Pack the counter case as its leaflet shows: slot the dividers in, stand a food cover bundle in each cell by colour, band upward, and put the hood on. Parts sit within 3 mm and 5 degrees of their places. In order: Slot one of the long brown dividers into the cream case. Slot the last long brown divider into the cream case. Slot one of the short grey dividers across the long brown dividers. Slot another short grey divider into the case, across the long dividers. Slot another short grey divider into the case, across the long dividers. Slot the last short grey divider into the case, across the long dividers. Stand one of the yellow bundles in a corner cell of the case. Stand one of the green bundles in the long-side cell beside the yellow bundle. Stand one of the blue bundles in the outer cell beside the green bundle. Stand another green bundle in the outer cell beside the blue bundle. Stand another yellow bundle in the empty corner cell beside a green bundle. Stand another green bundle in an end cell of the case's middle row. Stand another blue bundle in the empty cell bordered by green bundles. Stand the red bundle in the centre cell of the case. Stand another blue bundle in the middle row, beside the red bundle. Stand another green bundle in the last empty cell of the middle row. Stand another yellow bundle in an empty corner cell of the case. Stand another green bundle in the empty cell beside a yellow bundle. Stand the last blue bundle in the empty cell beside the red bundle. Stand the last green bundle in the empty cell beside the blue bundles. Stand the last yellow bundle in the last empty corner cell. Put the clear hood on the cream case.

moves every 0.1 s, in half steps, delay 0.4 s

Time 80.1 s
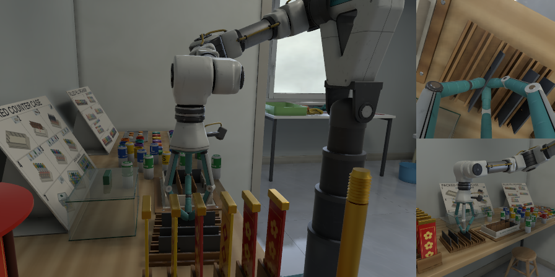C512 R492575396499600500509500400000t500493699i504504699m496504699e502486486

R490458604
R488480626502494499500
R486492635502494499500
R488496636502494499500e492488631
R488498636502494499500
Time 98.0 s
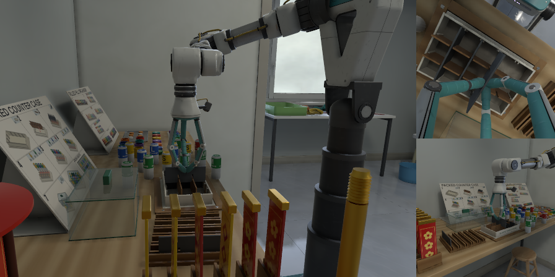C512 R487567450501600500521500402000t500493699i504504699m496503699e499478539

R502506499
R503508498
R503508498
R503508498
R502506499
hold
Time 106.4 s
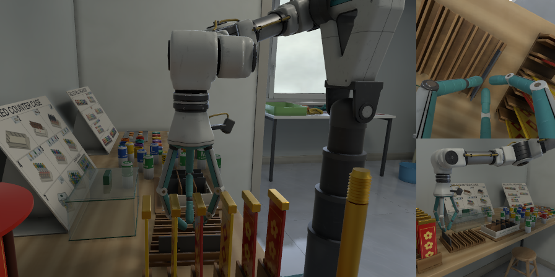C512 R495567372500600500509500400013t500487700i511506699m489506700e511480462

R502526499
R503518501
R503508501
hold
hold
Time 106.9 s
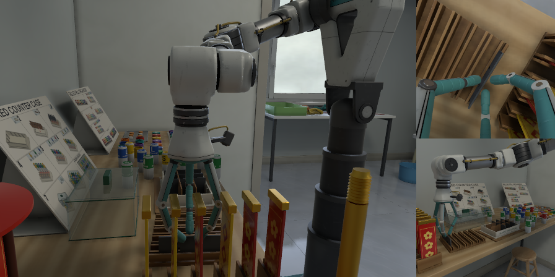C512 R494573372500600500509500400018t500485700i513507699m487508700e512483461

hold
Rt500506500i496498500m505498500
hold
Rt500506500i496498500m504497500
Rt500506500i496498500m504497500
Rt500506500i496498500m504497500
Rt500501500i496497500m505497500
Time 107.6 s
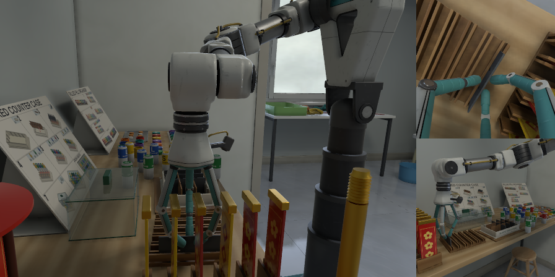C512 R495575372500600500509500400016t500486700i513507699m488507700e513484461

Ri501499500m506496499
Rt500508497i495496497m506495497
Rt500516494i488493494m511493494
Rt500520492i480488490m519488489
R503486501i480487490m520486489
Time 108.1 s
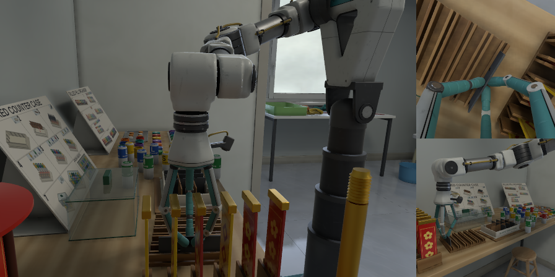C512 R495575372500600500509500400004t500492701i507505700m493505701e513484461

R502466499
R501436502i482487491
R502404506
R499402532500498500500m518486490e455456545
R495428574500496500500e443470582
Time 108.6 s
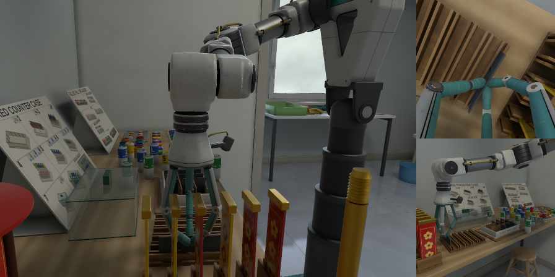C512 R495575372500600500509500400000t500494699i505505698m496505699e513484461

R491462612e437488616
R489486635500494500500e442500635
R490494644
R491496646502494499500
R491498646502494499500
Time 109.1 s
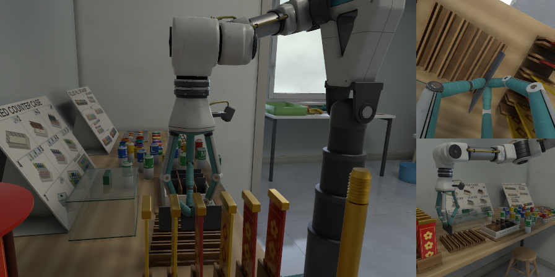C512 R494560375500600500510500401000t500494699i505505698m496505699e506477467

R490498644502494499500
R489498642502494499500
R491498641502494499500e493490637
R491500634e499486629
R493502623502496499500
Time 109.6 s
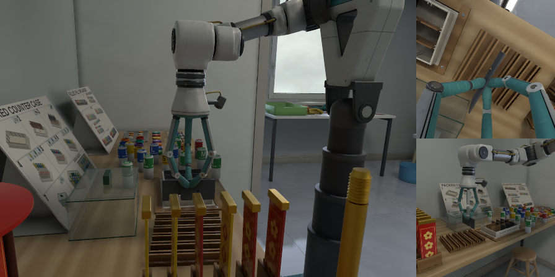C512 R492558403499600499514499401000t500494699i505505698m496505699e496478496

R494508599502496499500
R497516569m518485490
R500518540
R502514518
R502506506
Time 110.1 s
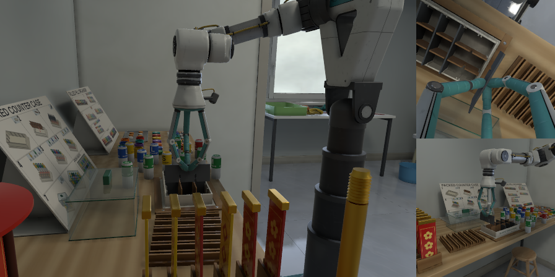C512 R489559431499600499517499401000t500494699i505505698m496505699e495476523

Rm517485491
hold
hold
hold
hold
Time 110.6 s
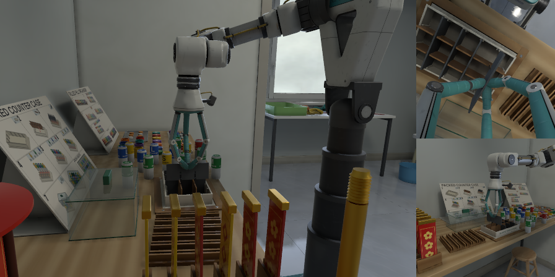C512 R489562440500600499519499402000t500494699i505505698m496505699e496477531

R502498496
hold
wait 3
R502508499503500501500
R502520499506500501500
R502530499
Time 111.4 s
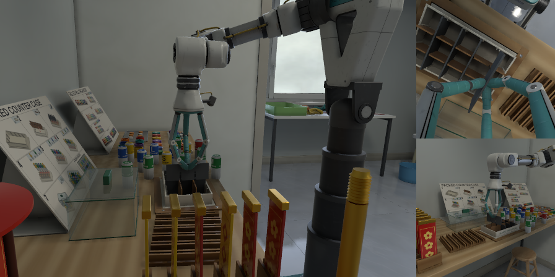C512 R489562440500600500518500402000t500494699i505505698m496504699e496477531

R502532499
R503522498
hold
hold
hold
hold
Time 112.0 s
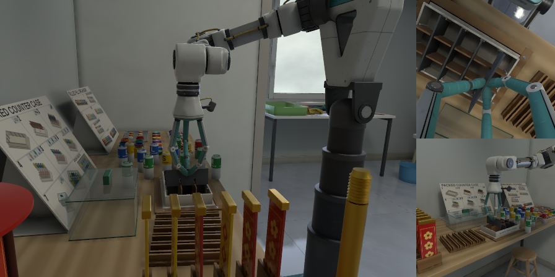C512 R488566440500600502518502402000t500494699i505505698m496504699e496479529

R502500499
R503504501
R503506501502502499500
R503508501
R502508499
R503508498501500502500
hold
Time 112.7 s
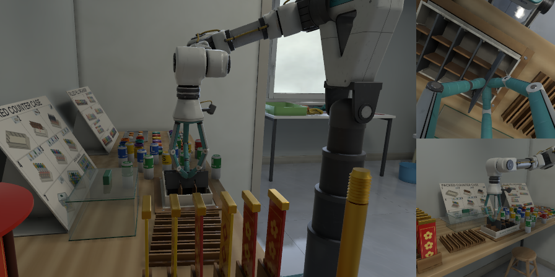C512 R488568440499600502518502402000t500494699i505505698m496504699e497480529

R503502498t499518493i483488492m516484491
R502500499
hold
Ri482488491m519487490
hold
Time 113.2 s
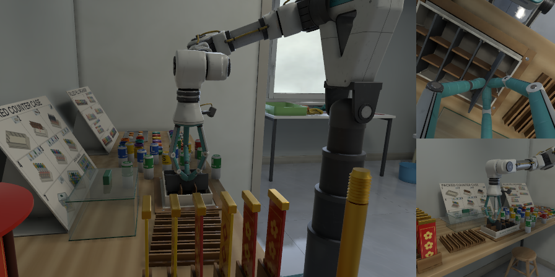C512 R489569441499600503518503402000t500494699i505505698m496504699e497481528

R502500499
R502510499
R502522499
R503530498
R502532499
R502522499
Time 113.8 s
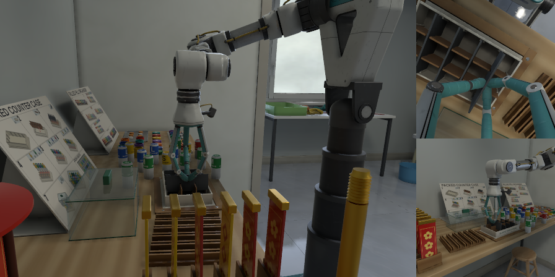C512 R488570441499600503518503402000t500494699i505505698m496505699e497481528

hold
hold
hold
hold
R503500498t500509497i490494496m509493496
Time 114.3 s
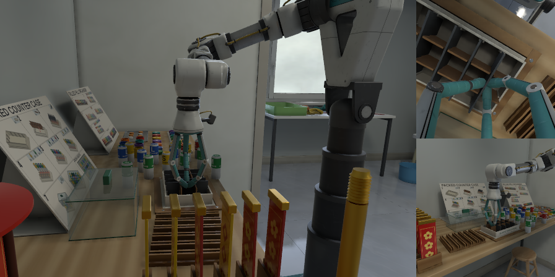C512 R488575441499600503518503402000t500494699i505505698m496505699e498484528

Rt500501500i500500501m500500501
Rt500499500i501500500m499500500
R502500499t500499500i502501500m499501500
Rt500498499m498501499
Ri503501500m497502500
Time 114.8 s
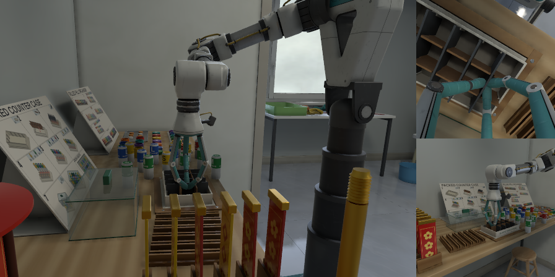C512 R488576441499600503518503402000t500494699i505505699m496505699e498484528

Rt500496499i505502500m495502500
Rt500497500i506503500m494503500
R502494499i507503501m493503501
R502486499
R502470499i508503502m492503502
R503458498m493502502
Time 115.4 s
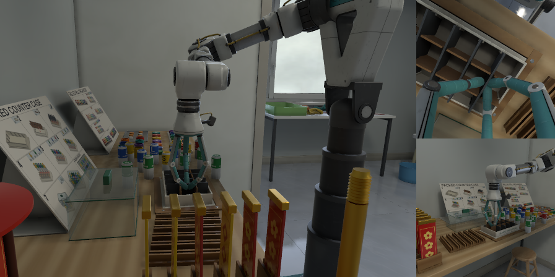C512 R488576441499600503518503402004t500490699i506506698m496506698e498484528

R503450498
R503454498i500499500m499499500
R502466499i497497500m502498500
Rm502497500
hold
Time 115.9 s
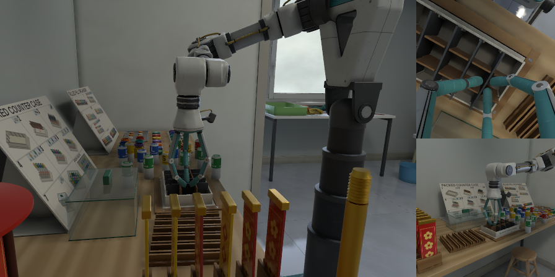C512 R488572441499600503518503402015t500488699i513509699m489509699e498483528

hold
hold
R502500499i500500501e498492501
Re500490500
Re503486501
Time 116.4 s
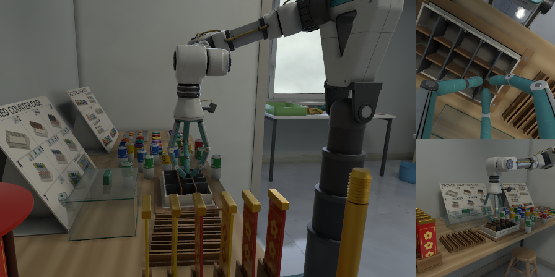C512 R489566441499600503518503402012t500488699i511507699m489506700e497480529

Re506484498
Re508480497
R503500498e509476496
Re509474496
Re509472496
Re509474496
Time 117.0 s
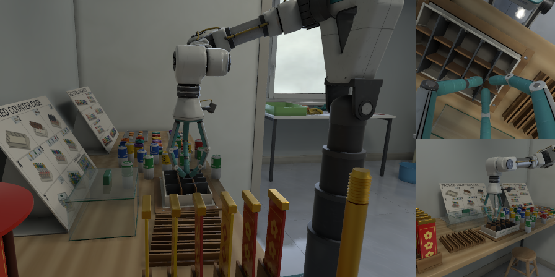C512 R488567441499600503518503402012t500488699i511507700m489506700e497478528

R502498499e509476496
R502496499e508478497
Re507484500
hold
hold
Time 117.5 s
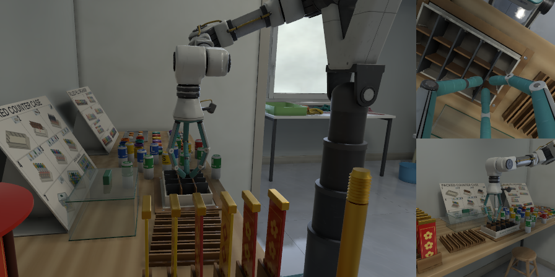C512 R488567440499600503518503402012t500488699i511507700m489506700e499473527

hold
R502496499500500500500
hold
hold
hold
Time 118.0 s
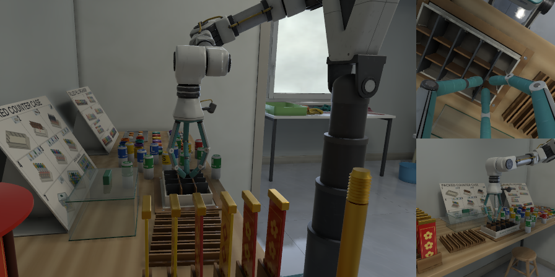C512 R488567441499600503518503402012t500488699i511507700m489506700e500470526

R495496518500492500500t500496500i503501500m497502500
R486494537500484500500t500491500i508504500m492504500
R473492569499470498500t500486500i512507500m488507500
R465488594499460498500
R457486611497452499500
R455486619497448499500e515452602
R453486620499448498500
R452484621500448500500
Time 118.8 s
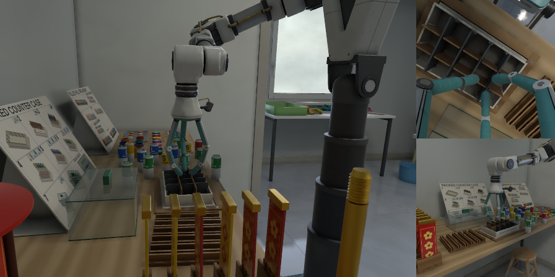C512 R486566445499600503525503403029t500479699i518511700m482510700e500468531

R453484620500448500500
R453484620500448500500
R457486611499452498500
R461486599499458498500
R470488576500466500500
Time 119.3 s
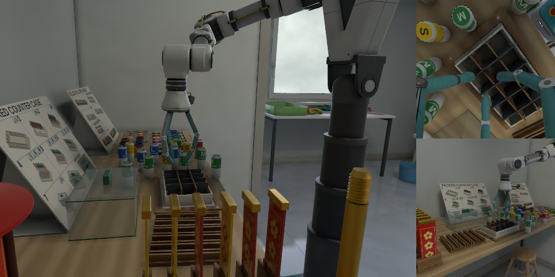C512 R477564468500600501556501417041t500473699i523514700m477514700e503460550

R479492556500476500500
R489494531
R495496515500492500500
R499496503
hold
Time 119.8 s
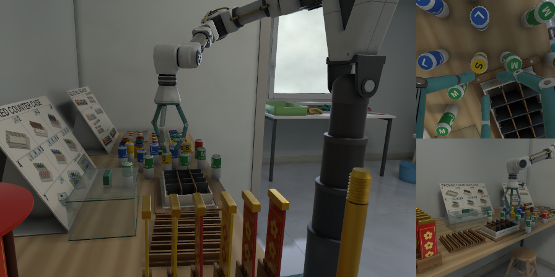C512 R468562490500600500579500439041t500473699i523514700m477514700e509453564

hold
hold
R502504503501502502500
R505512508e503498505
R506526510
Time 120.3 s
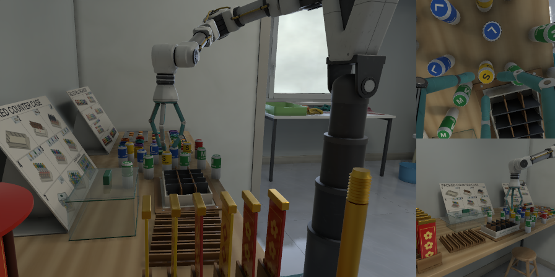C512 R467561494500600500583500444041t500473699i523514700m477514700e510452566

R504538507
R504548502
R502552499
R503540498
R502522499
hold
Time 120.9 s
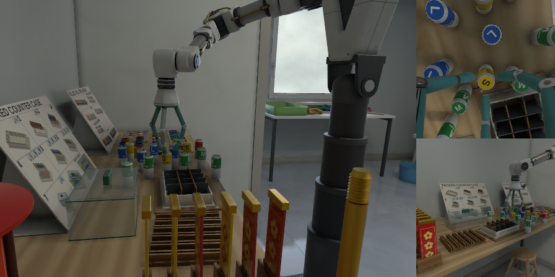C512 R467566495500600500583500444041t500473699i523514700m477514700e510453566

hold
hold
Rt500502500i497498500m503498500
R502500499t500505500i495497500m505497500
hold
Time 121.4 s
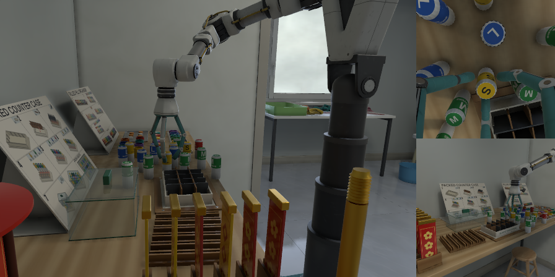C512 R467572495500600500583500444041t500473699i523514700m477514700e510457564

R502498499t500505500i495497500m505497500
R503492498t500501500i498498499m502499499
R503484498t500506498i491494497m509495497
R503470498t500511496i484491494m516491494
R502454496t500515495i480489493m519489493
R505430485i481490493
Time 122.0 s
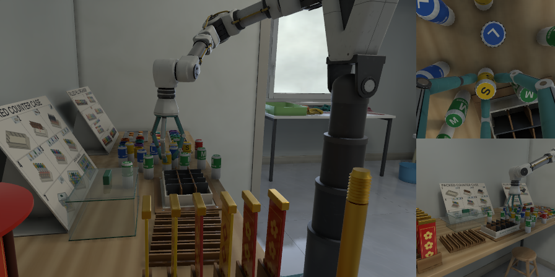C512 R467572495500600500583500444030t500478699i518511700m481511700e510457564

R510416467t500513496
R517422437
R523444414e470484460
R525468401
R522484408
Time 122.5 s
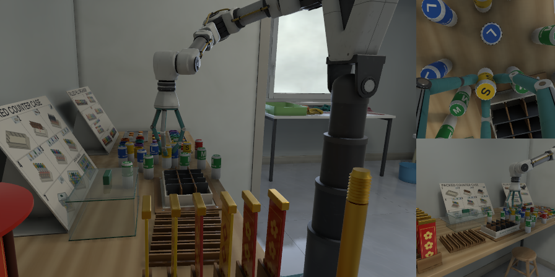C512 R467565494499600500582500443027t500480698i517510699m483510699e510454566

R519496426
R516500447
R511500469
hold
R503498493
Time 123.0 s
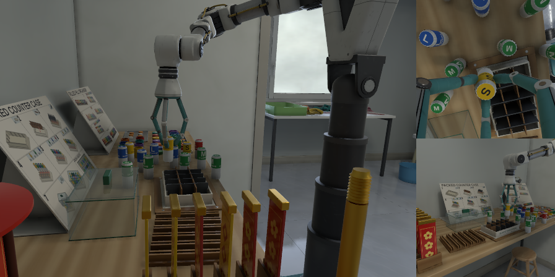C512 R471556478499600500583501444027t500480698i517510699m483510699e505452559

hold
hold
R502516499499500498500t500512497m517489494
R502536499t500511497i483490494m516489494
R502558499i484491494
R502570499t500511497m516490494
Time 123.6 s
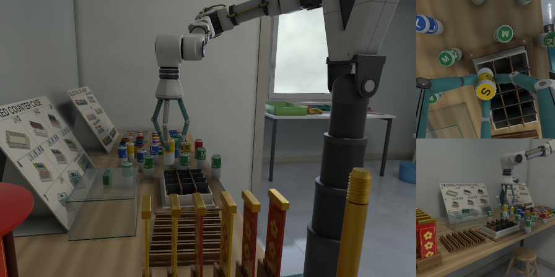C512 R472556473500600500583500444027t500480698i517510699m483510699e503453554

R503564498i485491494
R504554500t500510497m516491494
R502532499
R504516500
hold
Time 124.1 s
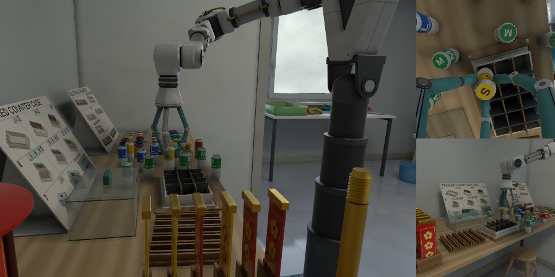C512 R472564473501600500582499443027t500480698i516510699m482510699e503457552

hold
hold
R502498499
Rt500505499i493496498m508495498
R502500499t500499500i500500501m500500501
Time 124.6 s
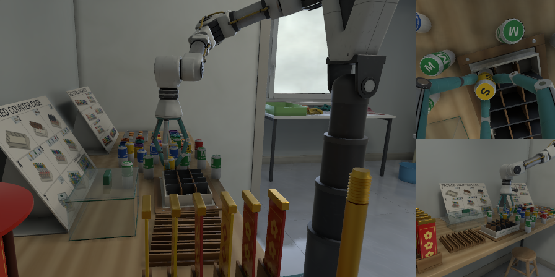C512 R472571473501600500583499444027t500480698i517510699m482510699e504461551

Ri501500500m499500500
Rt500498500i501501500m499501500
R502496499t500498500i501501499m498501499
R502490499t500497500i502501500
R502478499i503501500m498501500
R502462499i504502500m497502500
R502440499t500499500e496468512
R502414499t500499501e496452519
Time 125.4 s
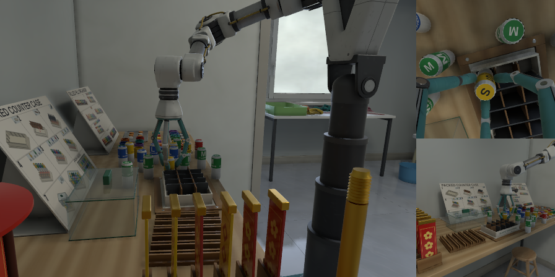C512 R472571473501600500583499444033t500477699i519511699m480511699e504461551

R487406509t500499501i501501500
R456420524
R426448540t500499500
R405474552500500500500
R410502548501500502500
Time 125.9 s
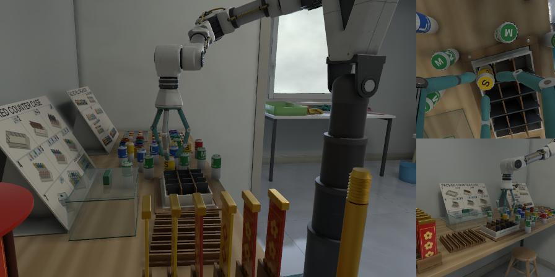C512 R472561473500600499583500444040t500474699i523513699m477513699e503456553

R433530536
R461546520
R482548509
R495536503
hold
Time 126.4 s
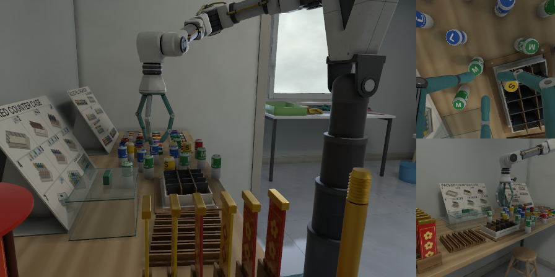C512 R457554481500600499582500443041t500473700i523514699m477513699e503450555

hold
hold
hold
R503512498
R504528500
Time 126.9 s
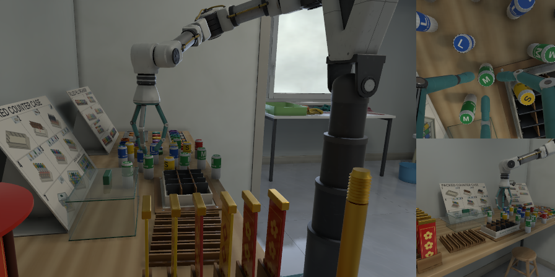C512 R453562484500600500583500444041t500473700i523514699m477513699e503454553

R504544500
R502548499e498518485
R502542499e499518487
R502532499
hold
hold
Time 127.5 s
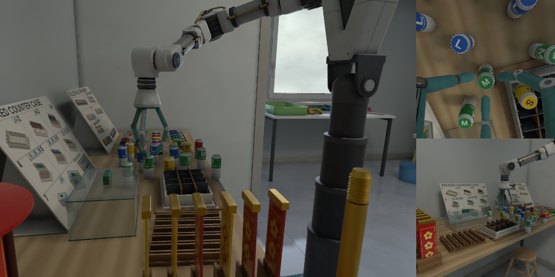C512 R453565484500600500582500443041t500473700i523514699m477513699e503456552

R502500499
hold
hold
Rt500505500i496498500m504498500
R503500498
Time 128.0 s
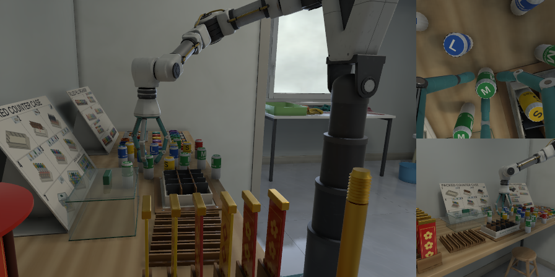C512 R453572484500600500583500444041t500473700i523514699m477513699e503459550

Rt500505500i496498500
R502498499t500505500i496497500m503498500
R502492499m503498500
R502484499t500503499i497498499
R503466498t500508497i489494496m510494497
R502444499t500513495i483490493m517491494
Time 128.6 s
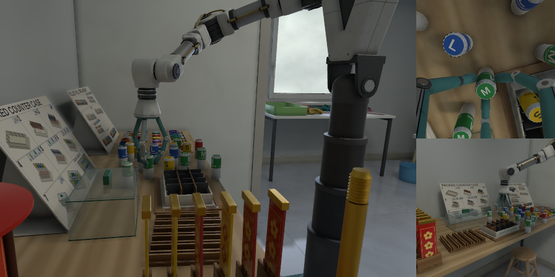C512 R453572483499600500583500444032t500478700i519512699m481511699e503459550

R502410499t500514495i482489493m518490493
R505386497t500508498i488492496m512493496
R518382484i488491496e499444524
R538394466
R562428441m512494496
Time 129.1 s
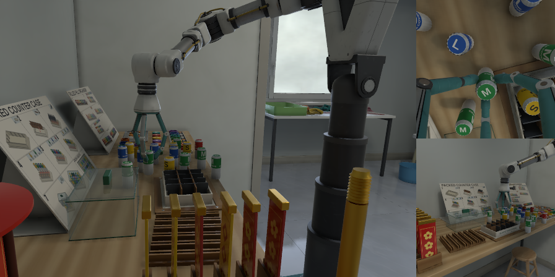C512 R453567483499600500583500444027t500481699i517511699m482510699e503457551

R582460421
R591486413
R586496416
R569502434
R551504453
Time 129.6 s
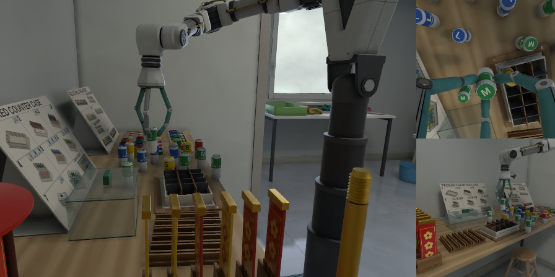C512 R459548478499600500582501443027t500480699i518511699m482510699e502448555

R529504472499500498500
hold
hold
hold
hold
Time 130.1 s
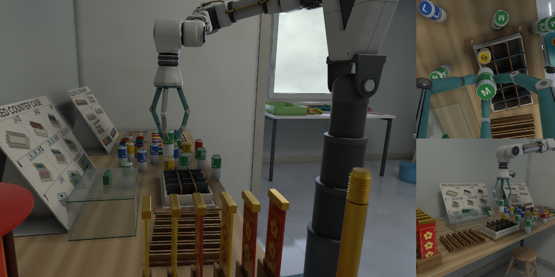C512 R473547464499600500583501444027t500480699i518511699m483510699e500450549

R503520501i489493496m511494496e501504502
R503542501498500501500e504514502
R503568501t500507498m510495497
R502580499i490493497
R504586500
R503584498m509495497
